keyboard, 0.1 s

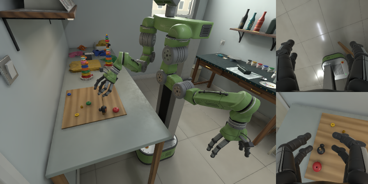R -221 467 687, -56 73 -38, -57 -1 82, 49, tips 18 -33 147, 18 33 146, -18 33 146, -18 -33 147. L 434 540 344, 9 98 -17, -100 9 1, 126, tips 18 74 147, 18 -74 147, -18 -74 147, -18 74 147. Base. Camera 664, 2 56 83, 100 -4 0

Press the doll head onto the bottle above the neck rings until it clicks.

R> s1
